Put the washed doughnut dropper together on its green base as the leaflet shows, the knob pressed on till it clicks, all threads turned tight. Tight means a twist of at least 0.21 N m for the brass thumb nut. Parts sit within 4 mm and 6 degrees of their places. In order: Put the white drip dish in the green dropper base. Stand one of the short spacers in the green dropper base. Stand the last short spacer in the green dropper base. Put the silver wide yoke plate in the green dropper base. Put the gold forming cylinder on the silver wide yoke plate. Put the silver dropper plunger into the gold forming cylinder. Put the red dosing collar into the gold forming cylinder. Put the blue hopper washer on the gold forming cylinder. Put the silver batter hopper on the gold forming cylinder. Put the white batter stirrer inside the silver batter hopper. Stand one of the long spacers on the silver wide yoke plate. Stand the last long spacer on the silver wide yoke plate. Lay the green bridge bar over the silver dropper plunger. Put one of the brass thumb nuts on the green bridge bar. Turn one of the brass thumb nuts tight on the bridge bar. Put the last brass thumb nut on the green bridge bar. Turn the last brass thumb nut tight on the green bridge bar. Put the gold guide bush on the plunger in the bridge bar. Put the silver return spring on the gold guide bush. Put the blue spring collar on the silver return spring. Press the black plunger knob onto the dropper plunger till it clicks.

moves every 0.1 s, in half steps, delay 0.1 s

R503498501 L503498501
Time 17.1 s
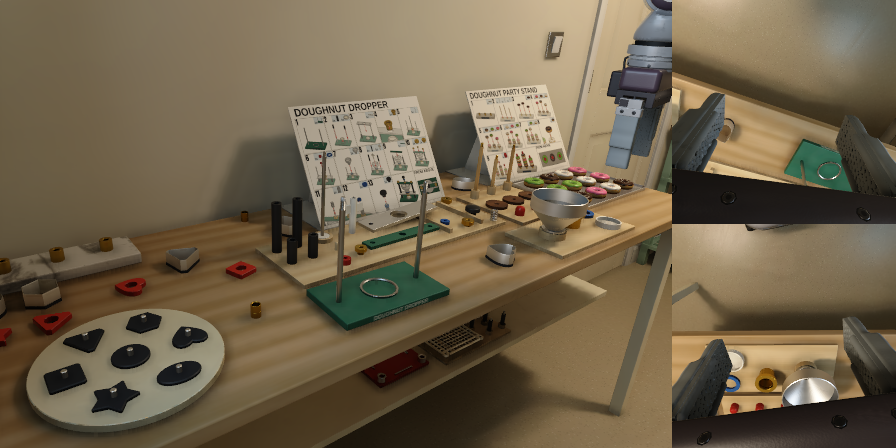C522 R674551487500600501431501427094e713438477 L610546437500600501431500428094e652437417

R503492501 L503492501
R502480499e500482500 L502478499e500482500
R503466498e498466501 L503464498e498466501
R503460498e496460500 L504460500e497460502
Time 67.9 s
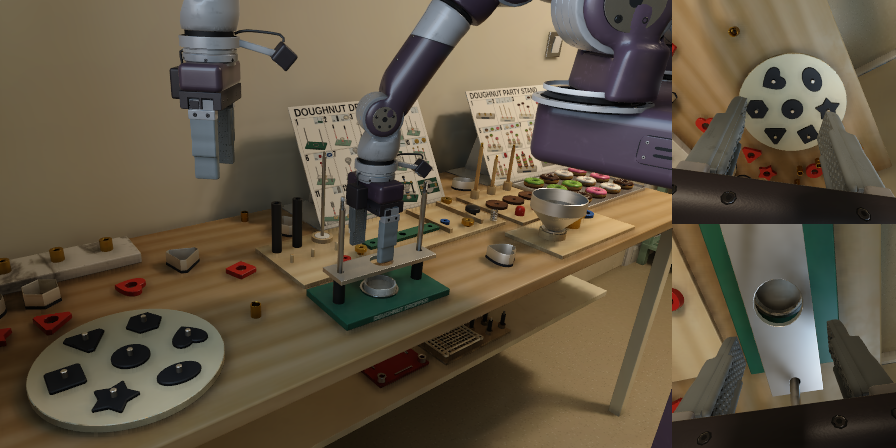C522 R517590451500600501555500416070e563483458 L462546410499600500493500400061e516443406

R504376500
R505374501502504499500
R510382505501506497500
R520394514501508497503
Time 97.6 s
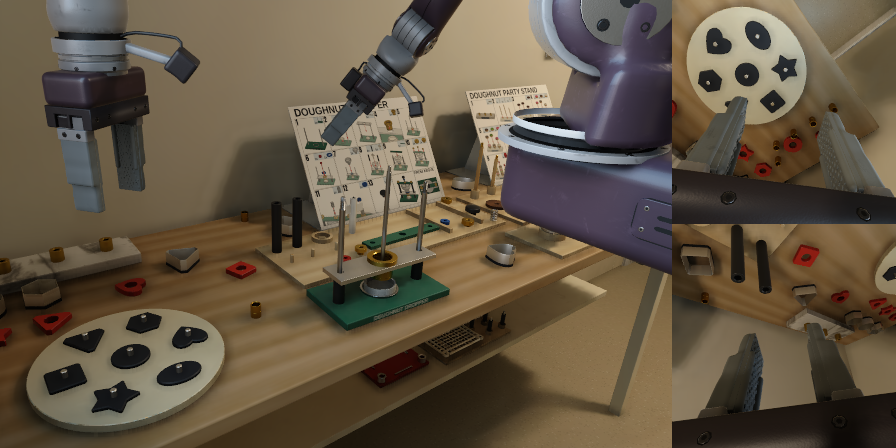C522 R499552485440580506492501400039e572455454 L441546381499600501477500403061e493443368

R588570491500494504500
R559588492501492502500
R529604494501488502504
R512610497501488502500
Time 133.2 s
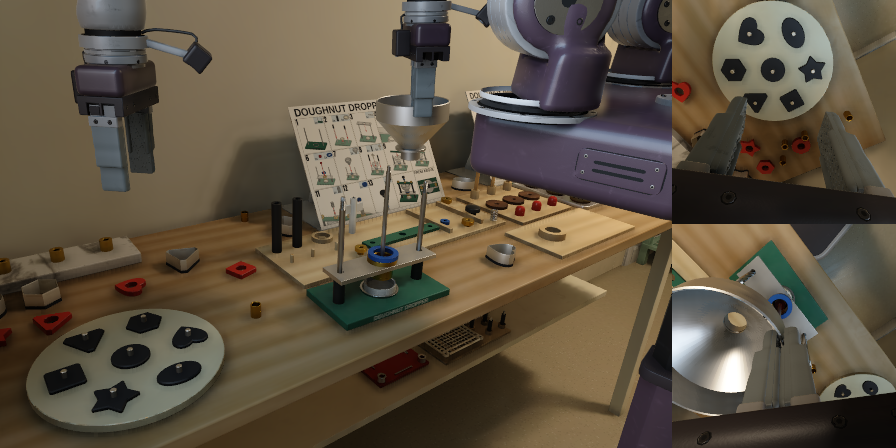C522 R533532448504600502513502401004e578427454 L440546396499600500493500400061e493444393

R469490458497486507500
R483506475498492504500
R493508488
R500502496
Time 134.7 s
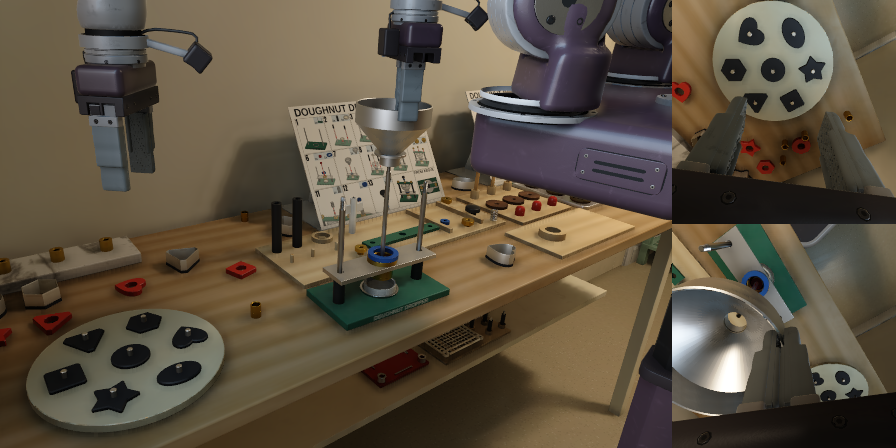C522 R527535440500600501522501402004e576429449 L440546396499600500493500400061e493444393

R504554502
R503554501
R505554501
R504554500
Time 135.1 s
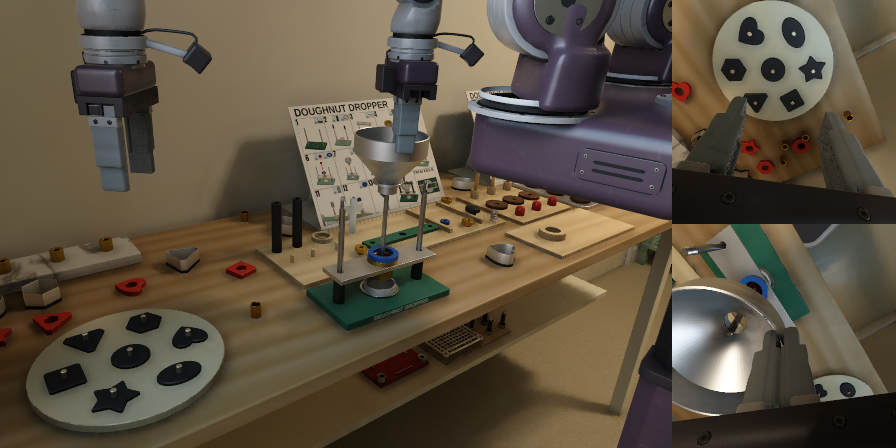C522 R527547440500600501522501402004e569434448 L439546396499600500493500400061e493444393

R503556501
R503554501
R504554502
R503554501
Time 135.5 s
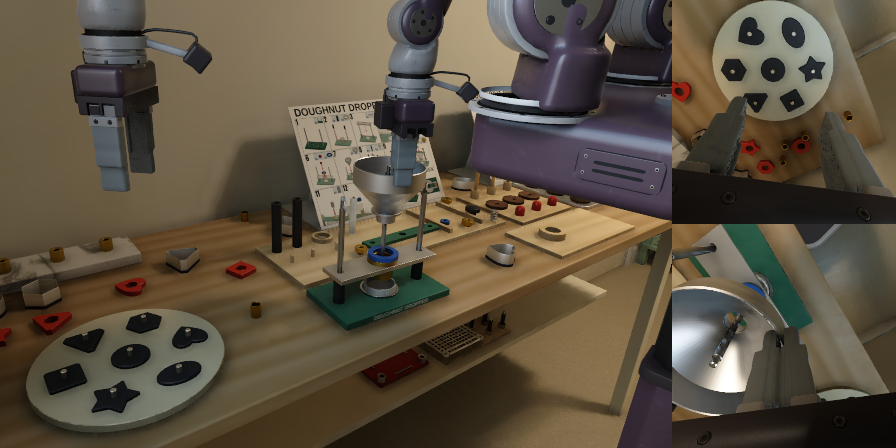C522 R527560440500600501522501402004e562442447 L440546396499600500493500400061e493444393

R503552501
R503542501
R503528501
R504514500
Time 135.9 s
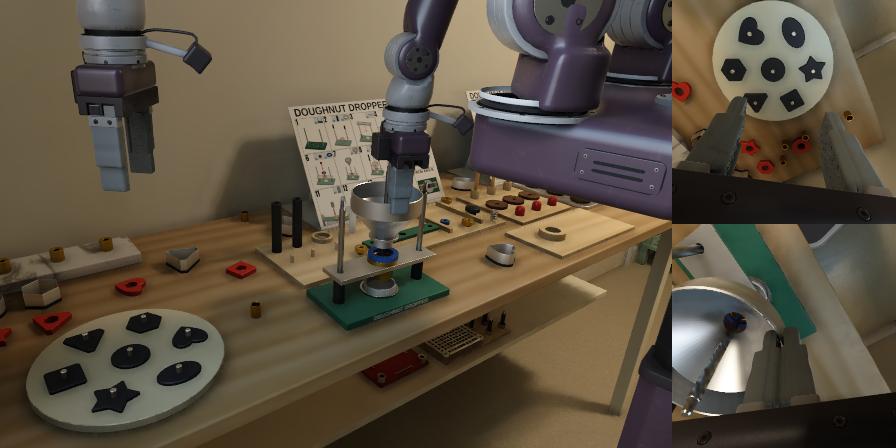C522 R526571440500600501522501402004e556451446 L440546396499600500493500400061e493444393

hold
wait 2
R503498501
R503500501
R503502501
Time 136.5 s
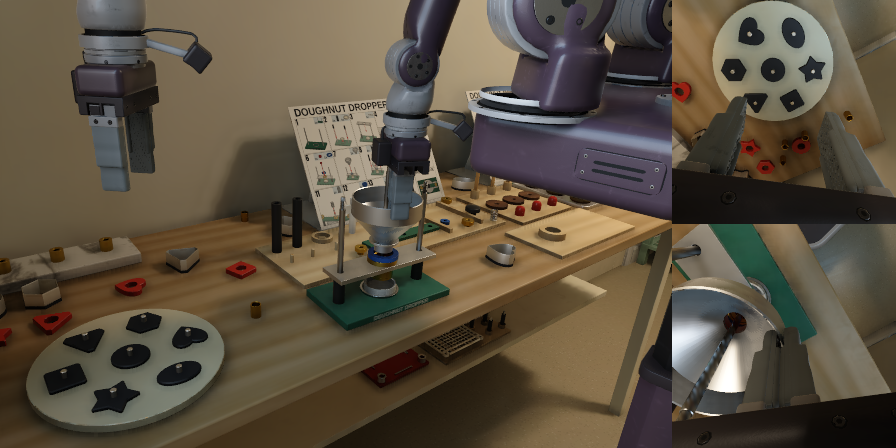C522 R527572440500600501522501402004e555452446 L440546396499600500493500400061e493444393

R503502501
R503502501
hold
R503500501
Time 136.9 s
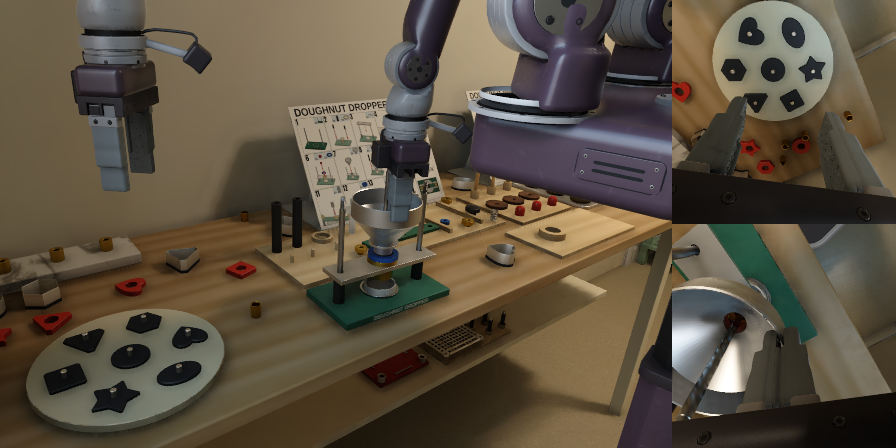C522 R526573440500600501522501402004e555453445 L440546396499600500493500400061e493444393

R503500501
R503500501
R503502501
R501502502
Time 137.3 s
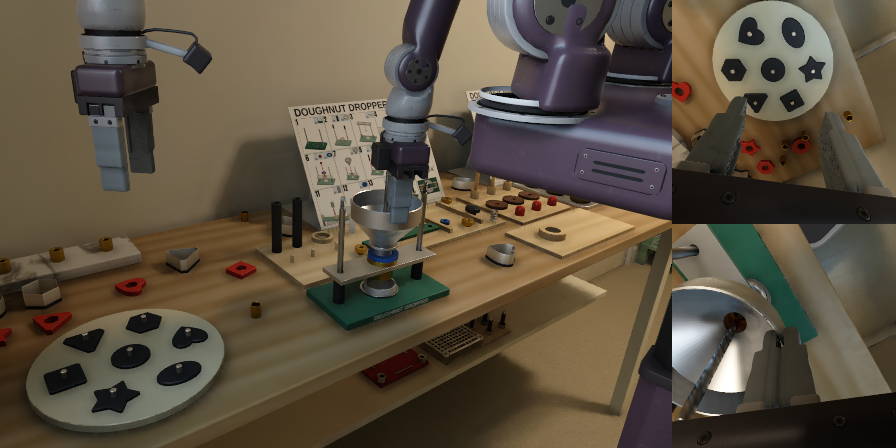C522 R526574440500600501522501402004e554454445 L440546396499600500493500400061e493444393

R500502500
hold
R503500501
R503502501
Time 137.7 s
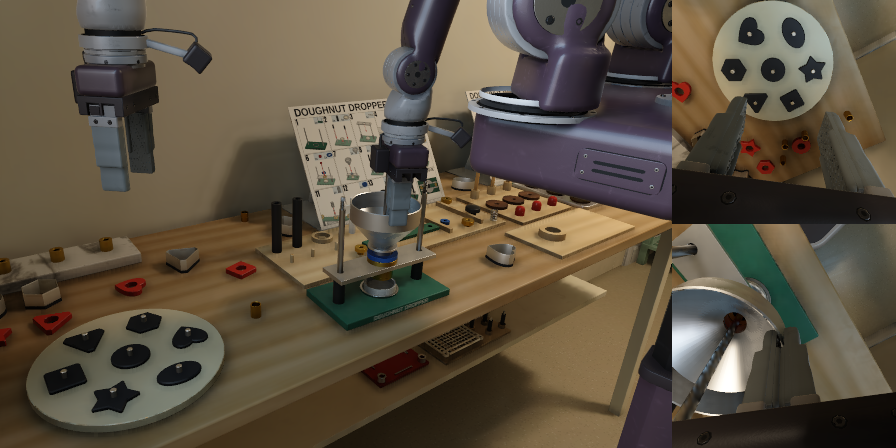C522 R526575440500600501522501402004e554455445 L440546396499600500493500400061e493444393

hold
R503500501
R503502501
R503504501e489504497 Le497504499
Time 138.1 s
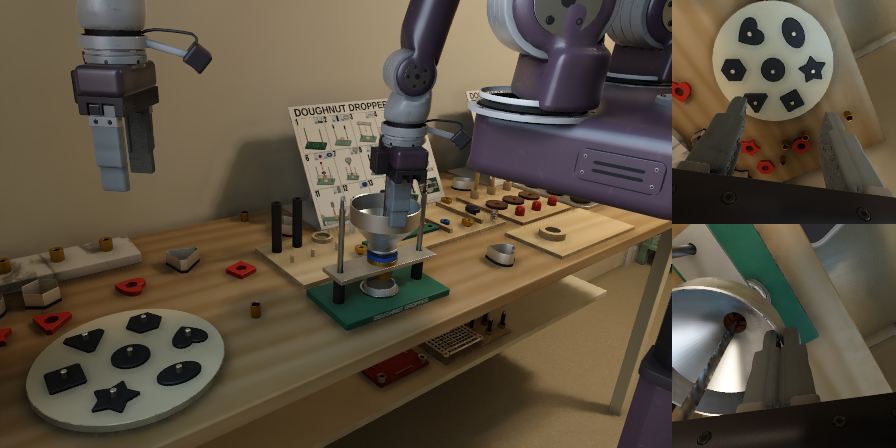C522 R526575441500600501522501402004e554455445 L440546396499600500493500400061e493444393

R503504501
R503504501
R503502501
R503500501
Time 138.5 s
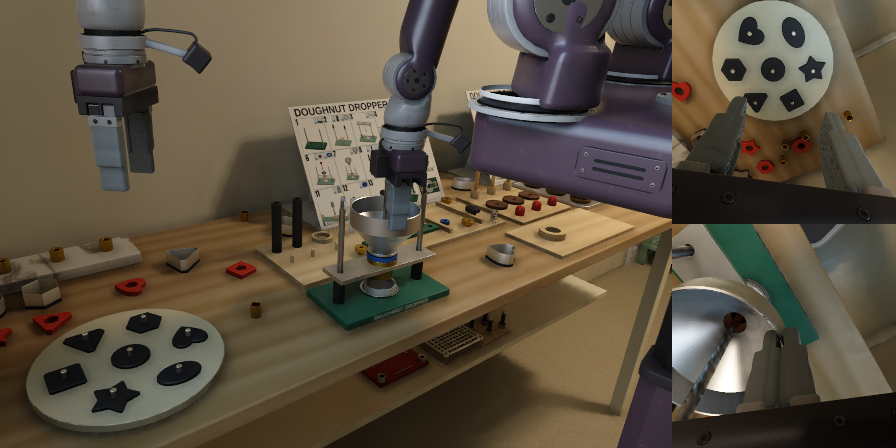C522 R526577440500600501522501402004e552456445 L439546396499600500493500400061e493444393

hold
hold
R503498501500500500513
hold
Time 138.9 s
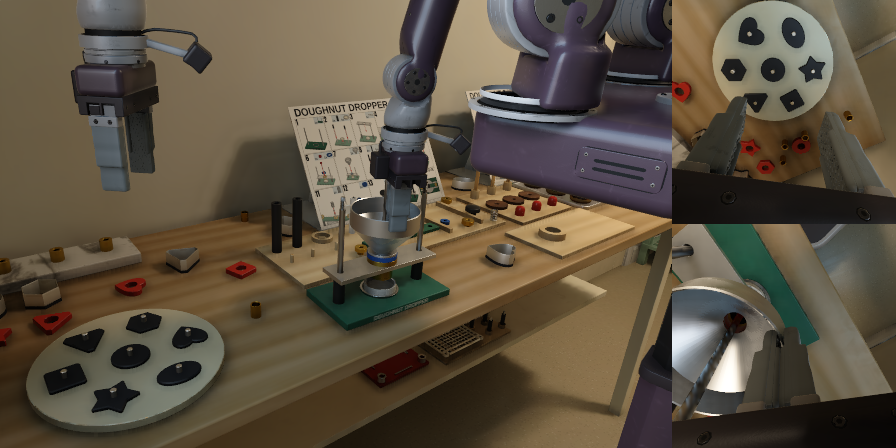C522 R526577440500600501522501402004e552456445 L440546396499600500493500400061e494444393

hold
hold
hold
hold
R502468499
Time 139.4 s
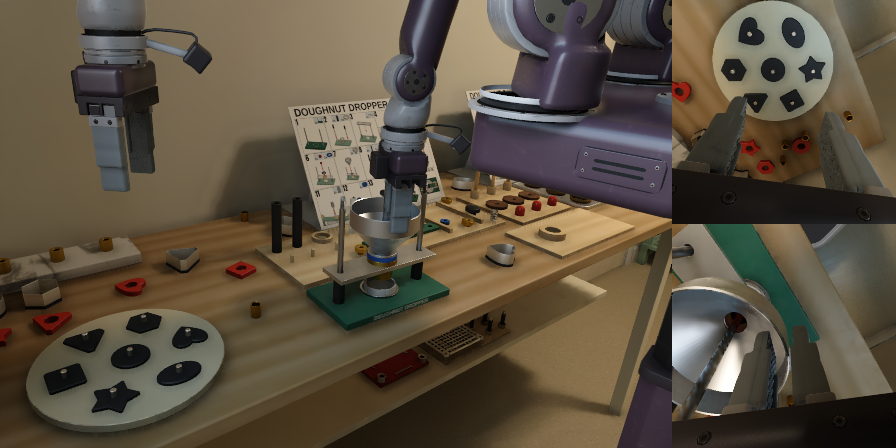C522 R526577441500600501522501402017e552456445 L440546396499600500493500400061e493444393

R502434499
R503406501
R502392503500502500503
R500396516499506498500
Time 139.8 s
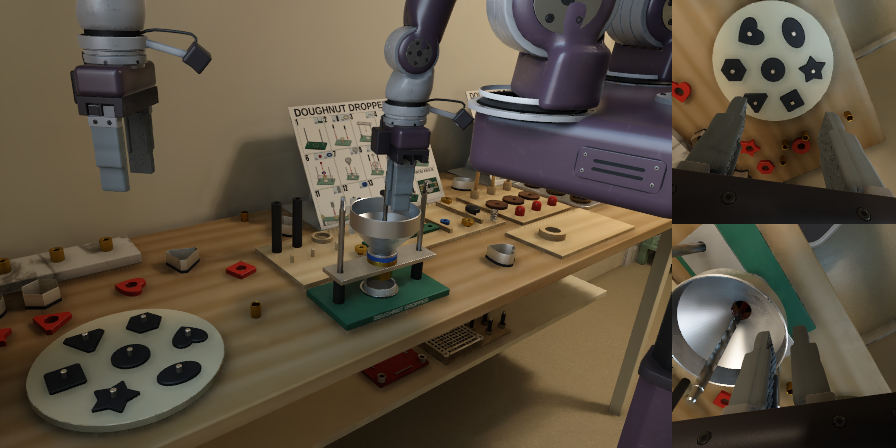C522 R526565441500600501522501402017e558447446 L439546396499600500493500400061e493444393

R498410534501512497503
R493450565501522497500
R488492592500530500503
R486518607500532500500
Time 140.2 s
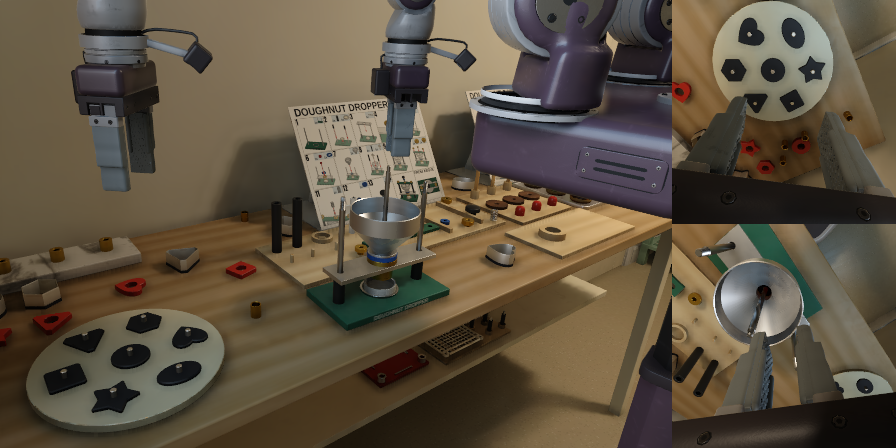C522 R525547448500600501512501401023e566435453 L440546396499600500493500400061e493444393

R484528613502534499504
R486532614503534501500
R487532613503534501503
R486534612503532501500
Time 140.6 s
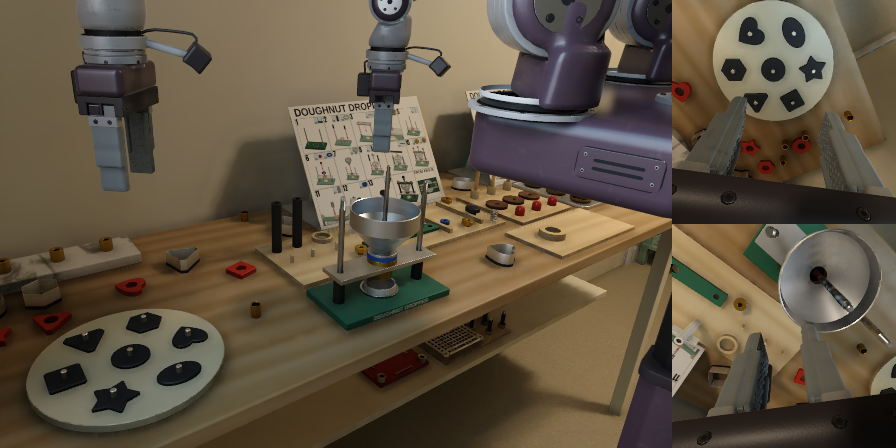C522 R521553472501600500488500401030e562441466 L439546396499600500493500400061e493444393

R486538612503530501503
R488548611503528501500
R486556604501526502503
R488562596501522502500
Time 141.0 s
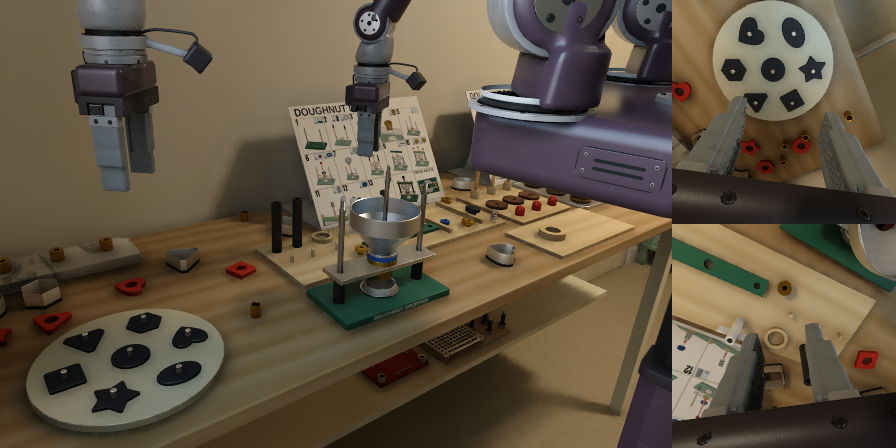C522 R517562496501600500466501406036e557451481 L440546396498600500493500400061e494444393

R492562590503520501500
R493558577503516501500
R493550561504512502503
R496542540502508503500
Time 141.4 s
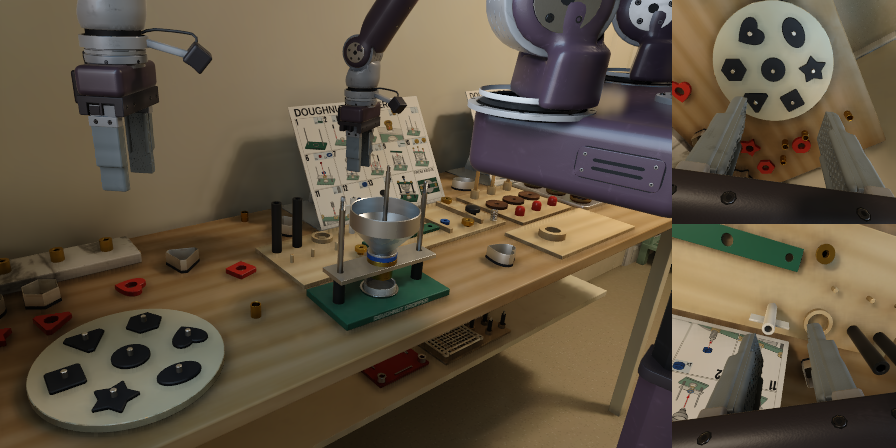C522 R514575515502600500452501412039e553467493 L440546396498600500493500400061e494444392

R501534521501506502500
R502520508
hold
hold
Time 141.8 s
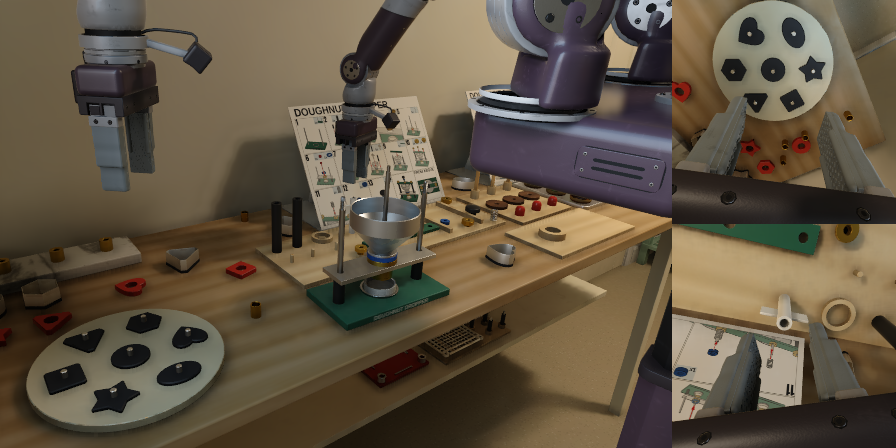C522 R513582521501600500448501415042e552475497 L440546396499600500493500400061e494444392

R503498501
R503502501501500502493
R503518501
R503536501500498500497
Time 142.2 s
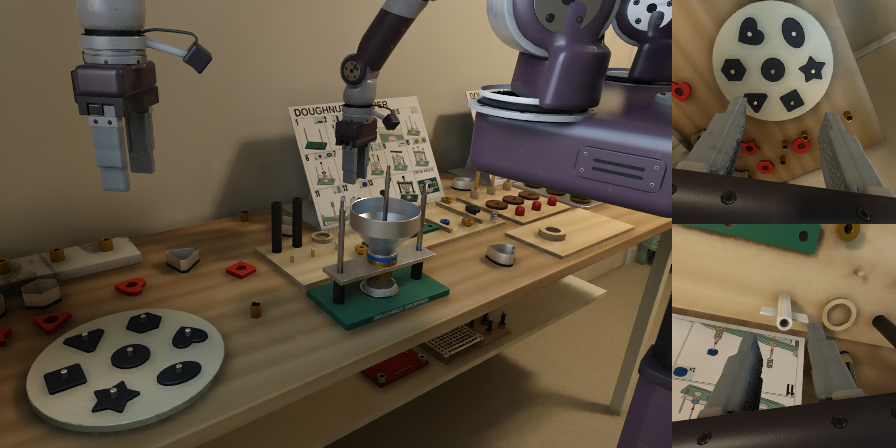C522 R513583521501600501448501415035e552475497 L440546396499600500493500400061e493444392

R503542501
R502540499
R502530499
R503520501
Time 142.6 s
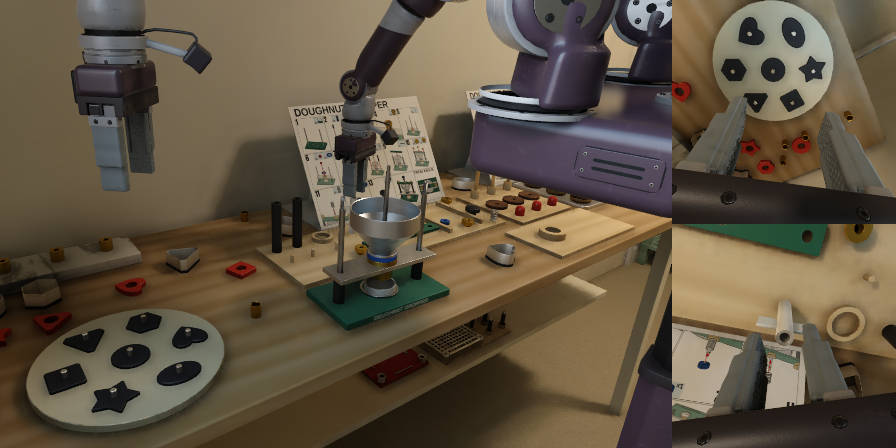C522 R512591521501600501449501414032e551482498 L439546396499600500493500400061e494444393

R503508501
hold
hold
R503498501501500502479
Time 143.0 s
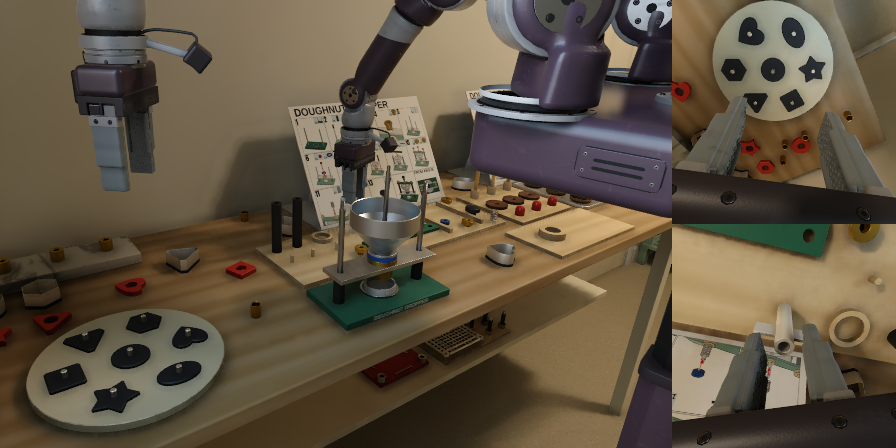C522 R512594521501600501449501414032e551485498 L440546396499600500493500400061e494444392

hold
hold
R503498498
hold
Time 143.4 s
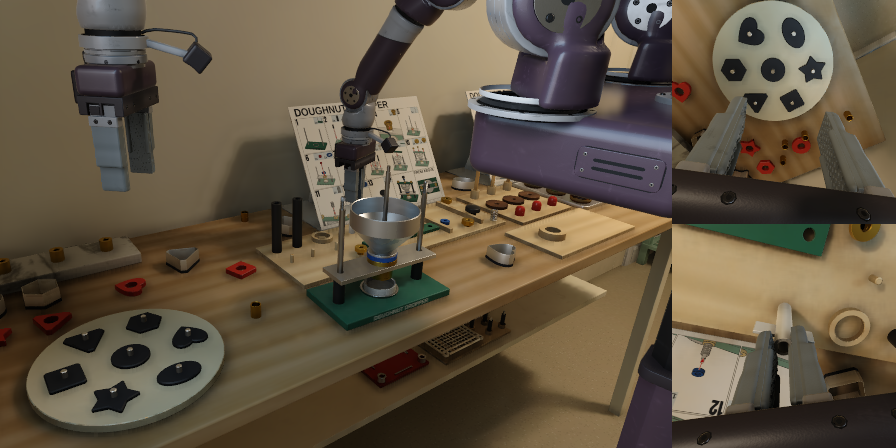C522 R512594521500600501449501414014e551485498 L440546396499600500493500400061e493444392

R503498501500500500496
R503498501500500500505
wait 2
R503478501
R503456498
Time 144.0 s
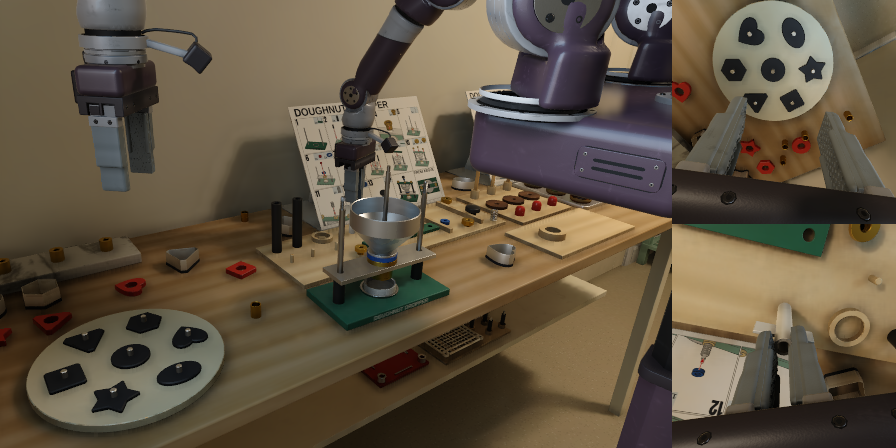C522 R512594521500600501449501414014e551485498 L440546396499600500493500400061e493444392

R507446484500502500500
R509444469497504499500
R510438447497506499500
R513434429499508498500
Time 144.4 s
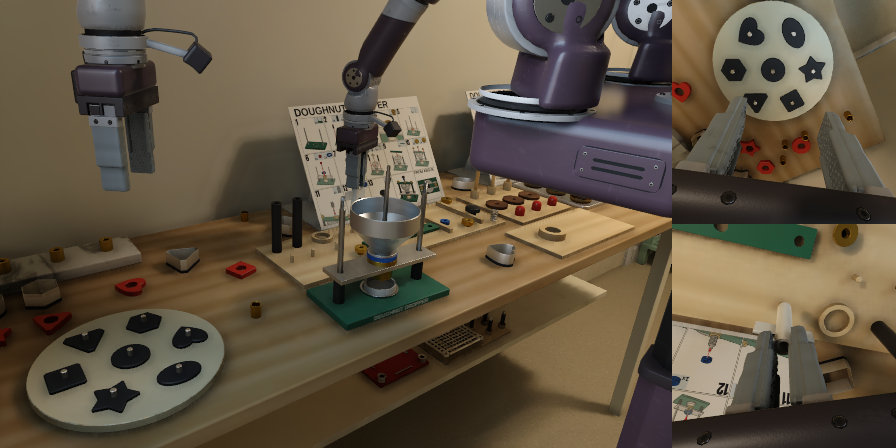C522 R513584518500600501448501415014e552474495 L440546396499600500493500400061e493444392

R514428416499508498500
R517426412497508499500
R517426412497506499500
R517426412499506498500
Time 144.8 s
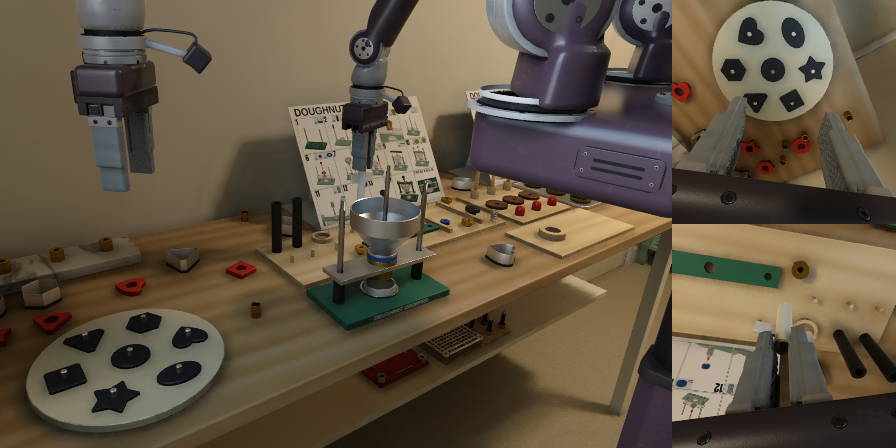C522 R516569501499600501443501418014e555457484 L440546396499600500493500400061e493444392

R516426411499506498500
R516426411
R515426413497502499500
R515426413
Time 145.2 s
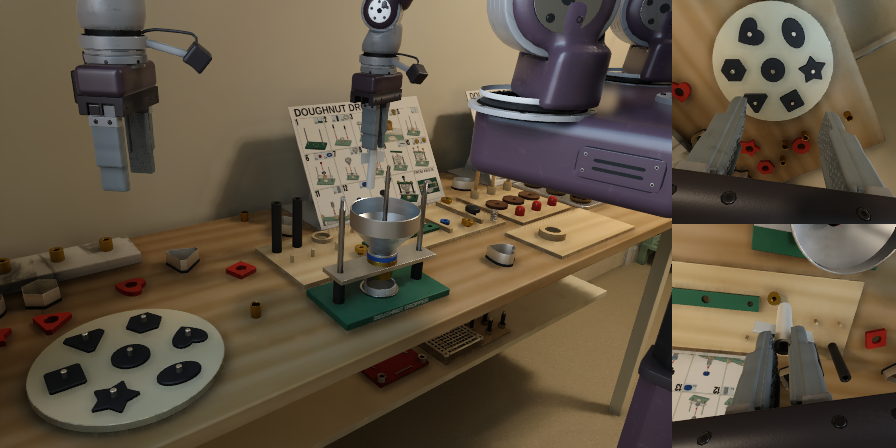C522 R519553481499600502440501420014e561442471 L440546396499600500493500400061e493444393

R514428416499502498500
R516434422
R513444433
R510456447497502499500
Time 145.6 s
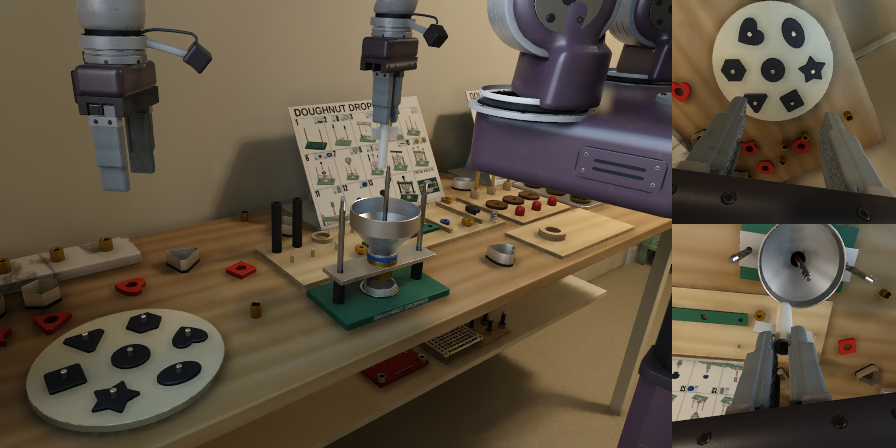C522 R522538464500600502439501421014e571432460 L440546396499600500493500400061e493444393

R509480464
R505500478
R504506488
hold
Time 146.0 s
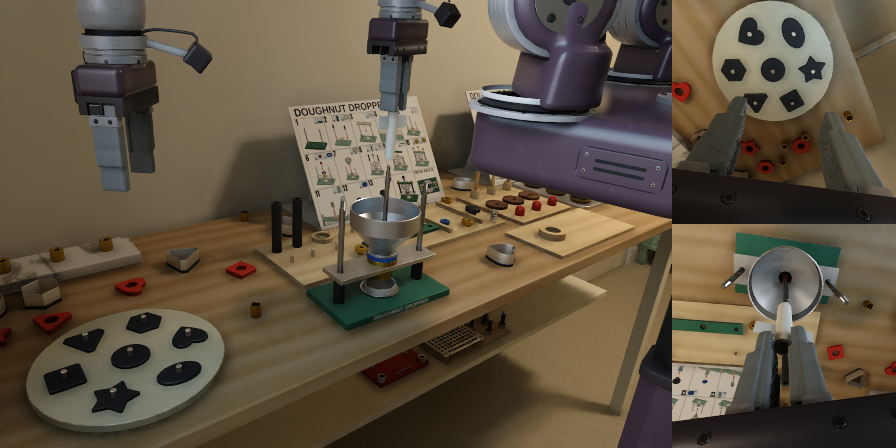C522 R524533455500600501438501421014e574429456 L440546396499600500493500400061e493444393

hold
hold
R503500501
R503506501
R503508501
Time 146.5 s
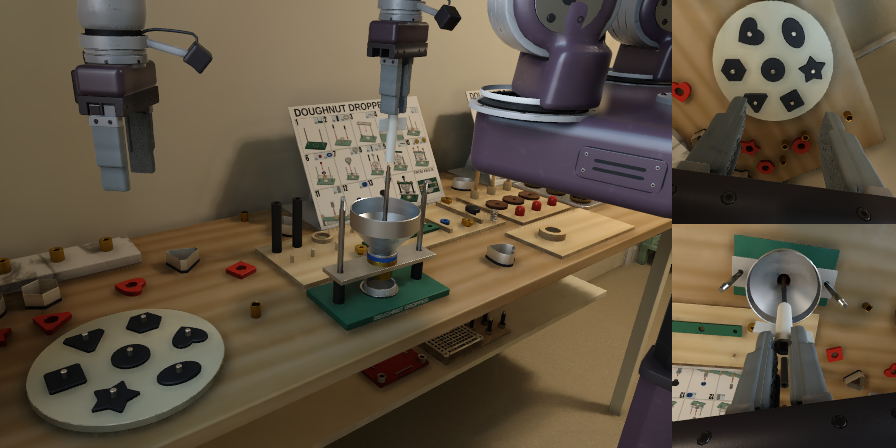C522 R524534455500600501438501421014e574429456 L440546396499600500493500400061e493444393

R503510501
R503510501
R503508501
R503508501
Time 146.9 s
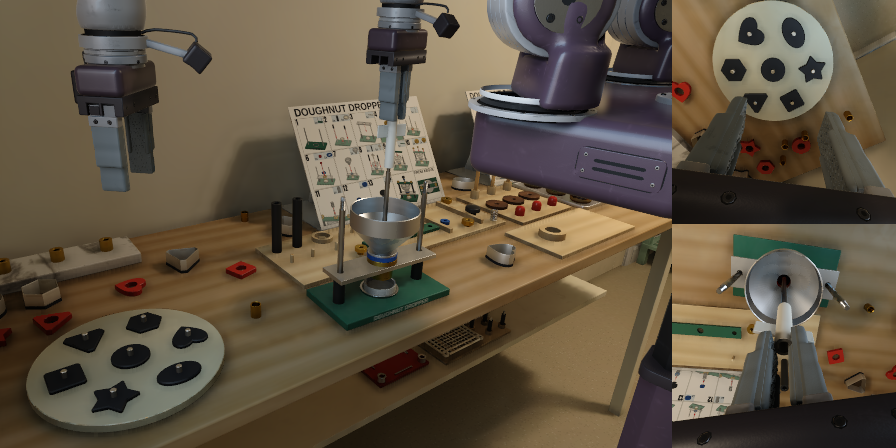C522 R523536455500600501438501421014e572430456 L440546396499600500493500400061e493444393

R503510501
R503510501
R504508500
R504506500
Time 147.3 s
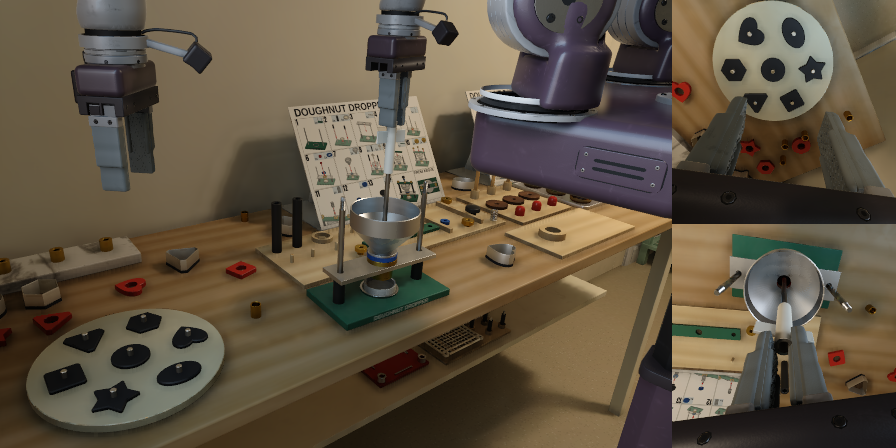C522 R523539455500600501438501421014e571431456 L440546396499600500493500400061e493444393

hold
hold
hold
R503516501502500499500
R502534499
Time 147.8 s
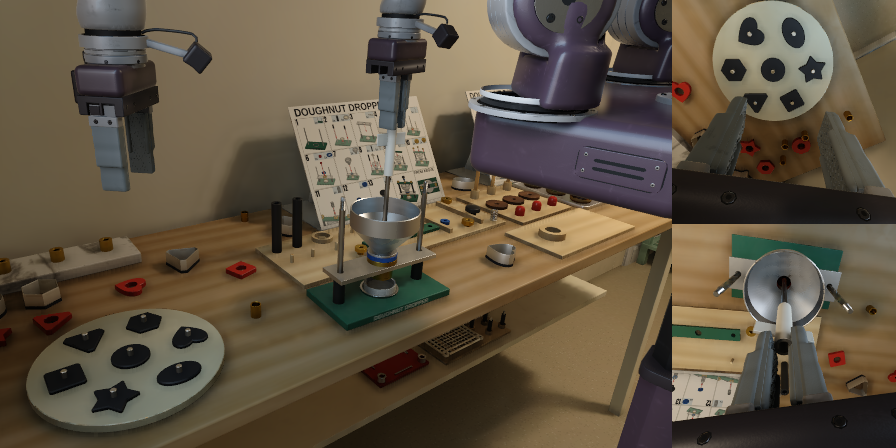C522 R524539455500600501438501421014e571432456 L440546396499600500493500400061e493444393

R502544499
R503548501
R503550501
R504550500
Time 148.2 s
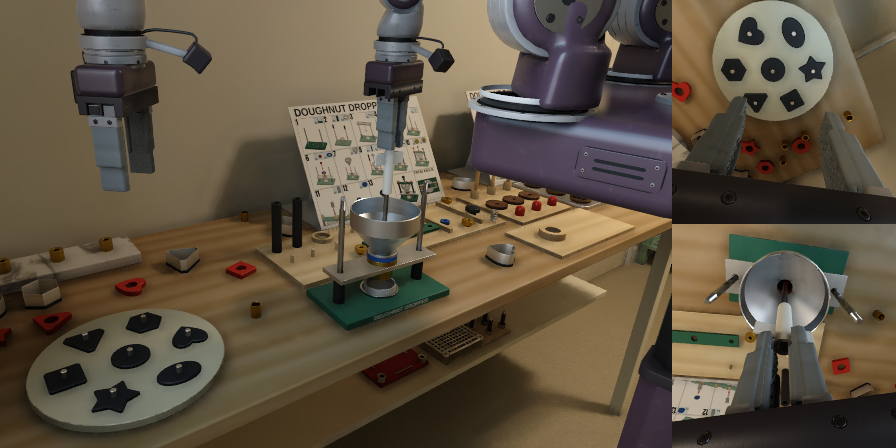C522 R523549455501600502438502421014e565437455 L439546396499600500493500400061e493444393

R504548500
R503548501
R503550501
R503550501
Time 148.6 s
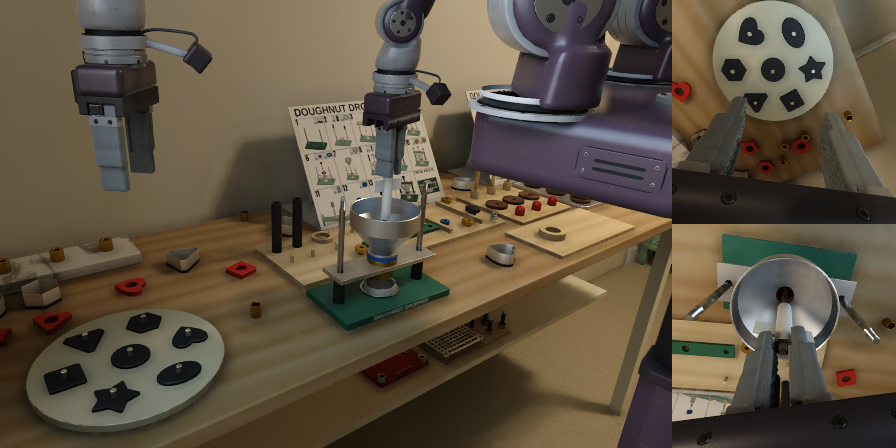C522 R523560455501600502438502421014e559444455 L440546396498600500493500400061e493444393

R503548501
R504544500
R504536500
R504524500
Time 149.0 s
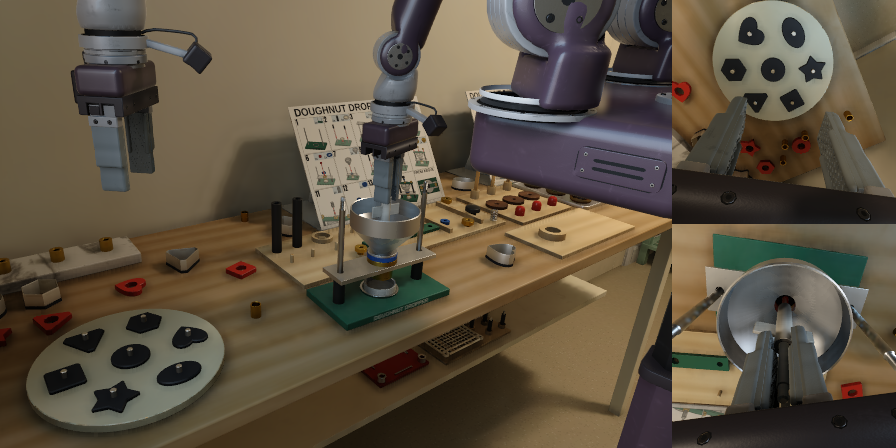C522 R523571455501600501438502421014e554453455 L440546396499600500493500400061e493444393

R503512501
hold
hold
hold
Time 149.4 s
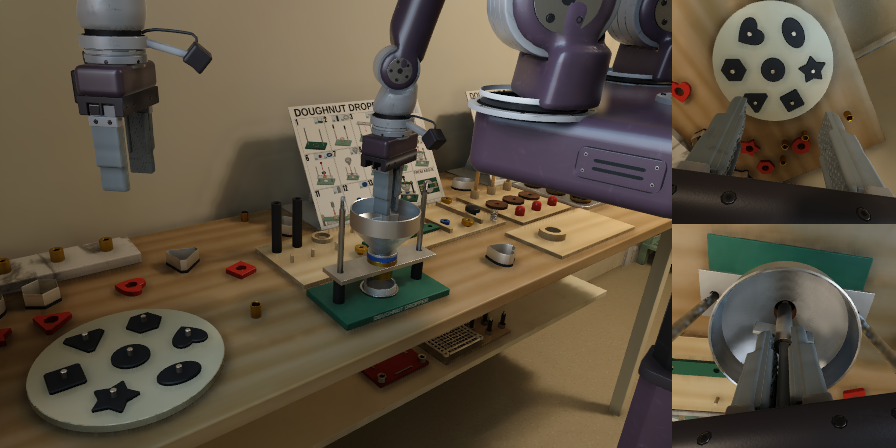C522 R523575455501600501438501421014e552455455 L440546396499600500493500400061e493444393

R502498499500500500514
hold
hold
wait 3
R503464501500498500500 L508488514500506500500
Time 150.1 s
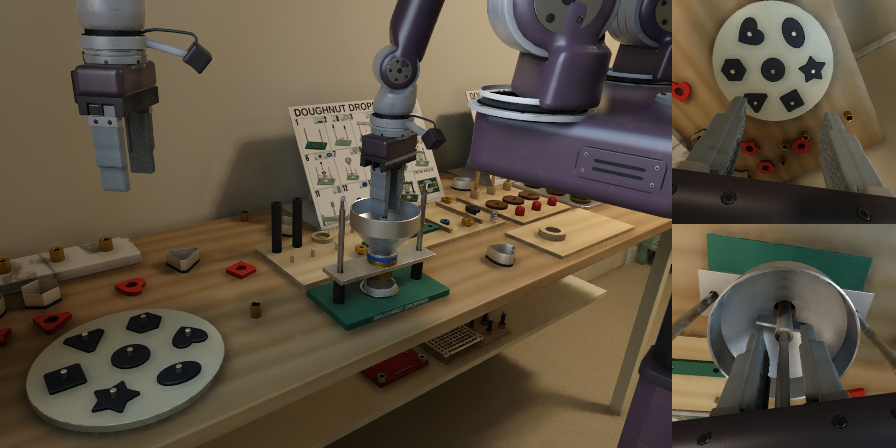C522 R523575454501600501438501421028e552456455 L440546396499600500493500400061e493444393

R503428501 L514482531500514500497
R504402500500498500500 L524496555498526501500
R504384500500496500503 L534514578498536501500
R504378502499496498500 L541526594500544500500
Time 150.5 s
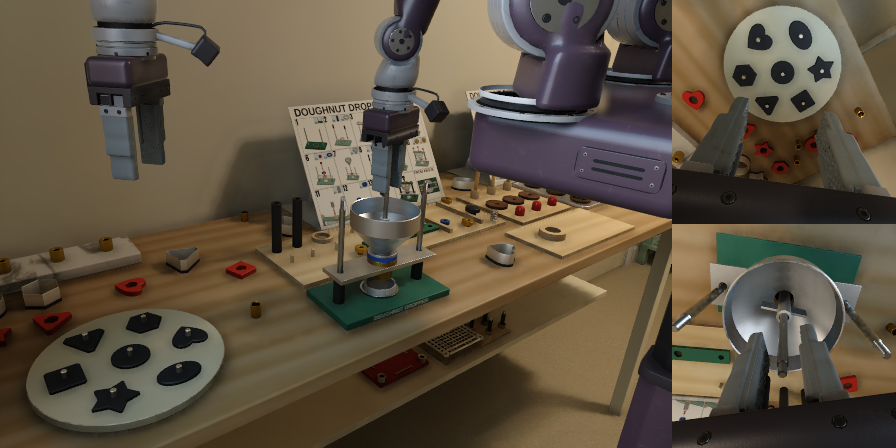C522 R523562454500600502439501421028e558445455 L442545403498600500482500402058e495442396

R508384509499496498500 L543528605503550501500
R527404533499500498500 L545530611503552501500
R547426558499506498504 L546532613500552500496
R563458581499514498500 L547530612500552500500
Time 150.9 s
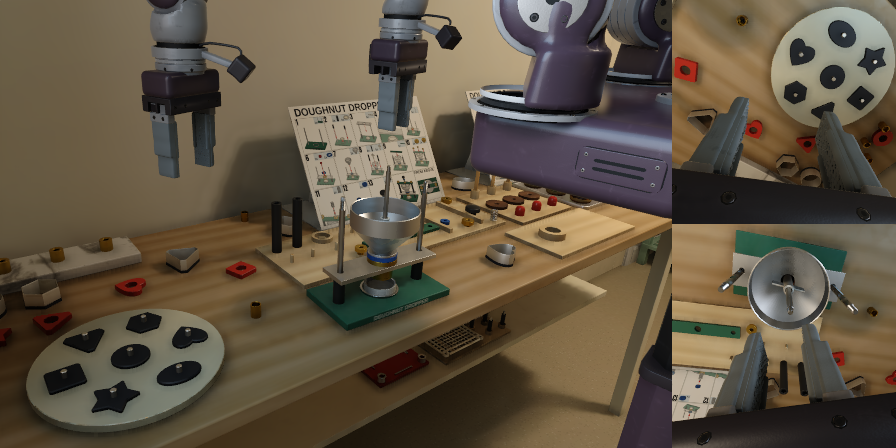C522 R526538458500600501441501419031e573430458 L450551426498600500448499414058e497444409

R572484594499520498503 L547530612503552501500
R575496600502522499500 L546532610503552501500
R577498598502524499503 L545532608503550501497
R578498600502528499500 L545530608503550501500
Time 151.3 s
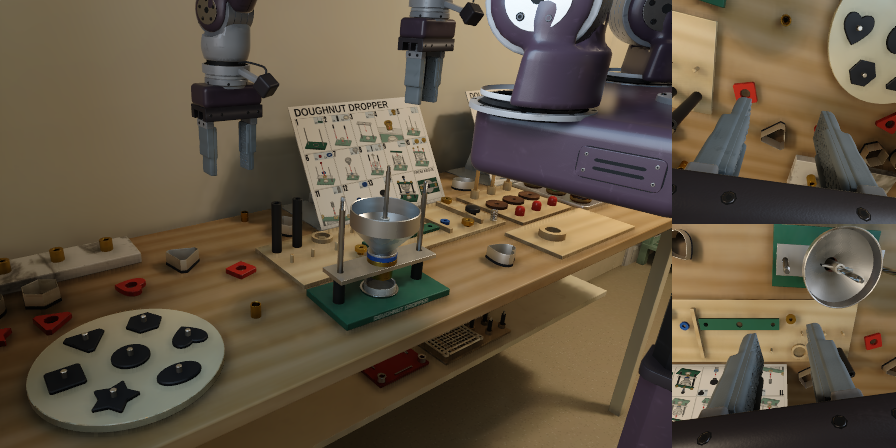C522 R540532477500600500431500428038e585424466 L460559450498600500419498441054e500450424

R578498600503530498500 L546530610503550501500
R578498600502530496500 L546530610503548501500
R578496600501530497505 L546530610503546501497
R576496601502530499500 L545530604503544501500
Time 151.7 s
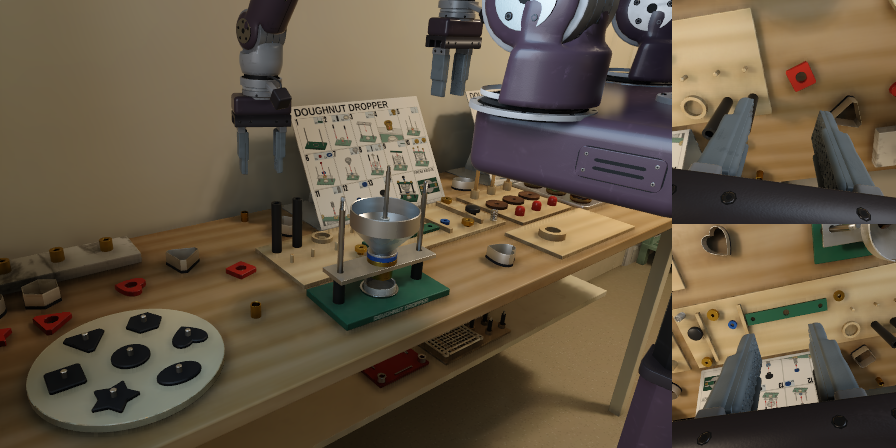C522 R555532499500600499417499444041e593423475 L469566474498600501403498475051e505459439

R575498600503530498503 L542528599503540501500
R577500598503528498500 L536524586503534501500
R577504598503526498503 L528522569501528502500
R575508600503524498500 L518524545503520501500
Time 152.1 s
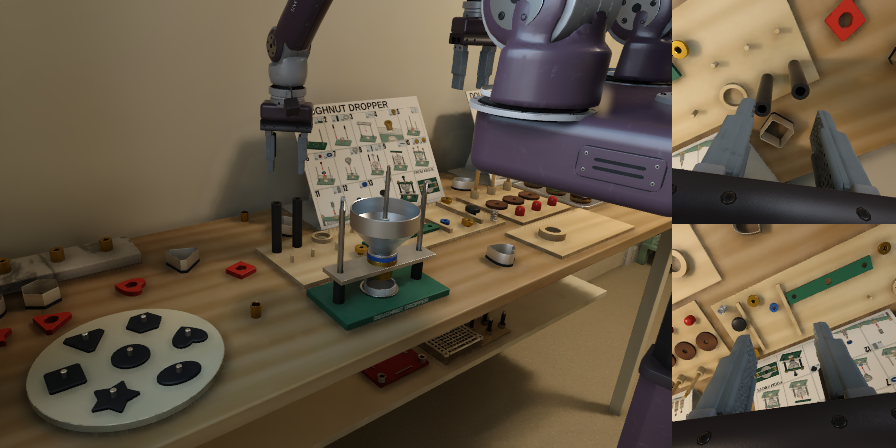C522 R571532521499600499407499464049e599424484 L478572496498600502400498505048e510471450

R574514598502522496503 L510526524502510499500
R573520596502518496500 L505518509
R573526596503514498500
R571530593503512498500 L499498498503500501500
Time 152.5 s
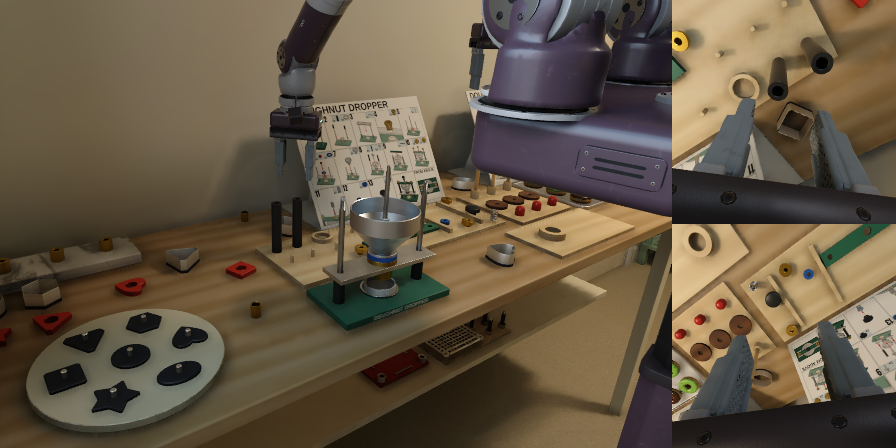C522 R587535543500600498402500479055e603429498 L481577503498600502401498514048e512479454

R569530587503510498504
R560526576503506498500
R549524561502504499500
R532526541
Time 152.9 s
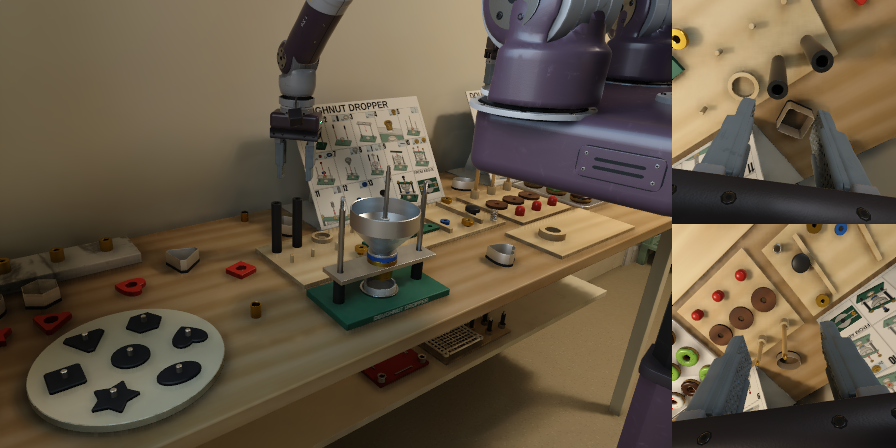C522 R601541563500600499401500487059e609439512 L481577503498600503401498514048e512478454

R517526520503502498500
R507516507
R502504499
hold
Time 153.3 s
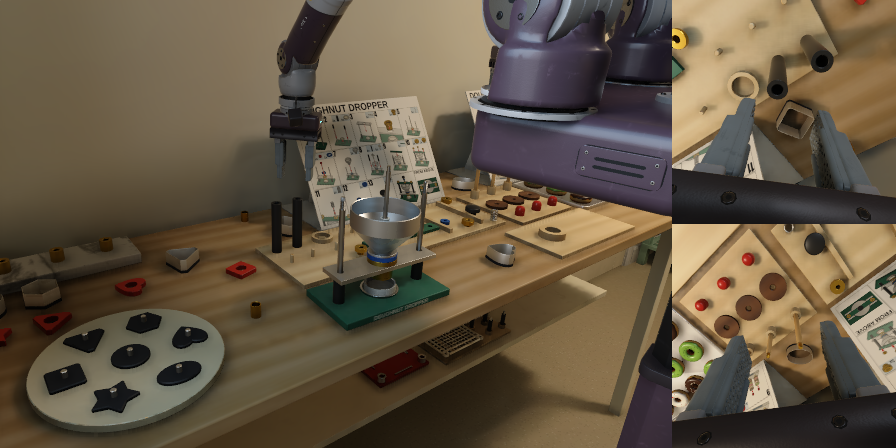C522 R605546569501600499401501488059e611444518 L481577503498600503401498514048e512478454

R501498497
hold
hold
R500498496
R497496495
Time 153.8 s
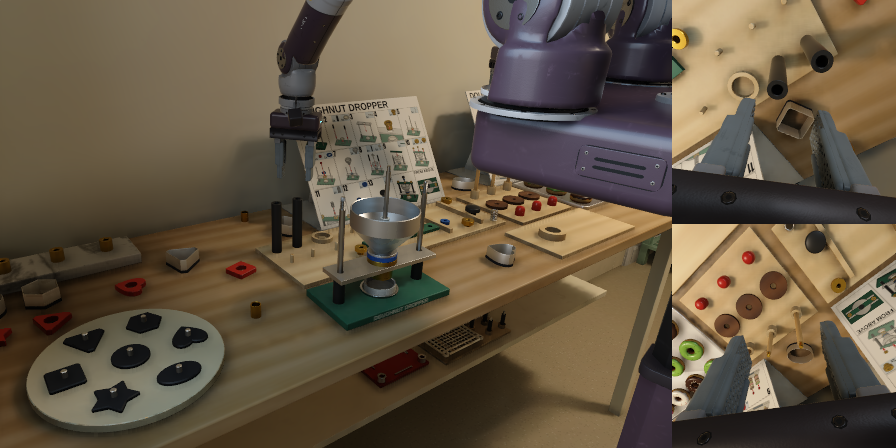C522 R605547569501600500401501488059e611444518 L481577503498600503401498514048e512478454

R497496495
hold
hold
hold
L502522499500500500491
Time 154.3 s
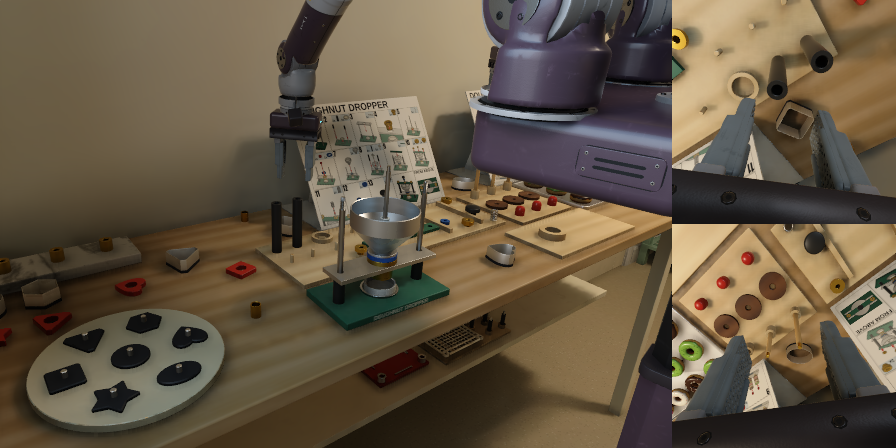C522 R605546569501600500401501488059e611444517 L481577503498600503401498514048e512478454

L504544500500498500489
L504552500
L502548499
L501538497
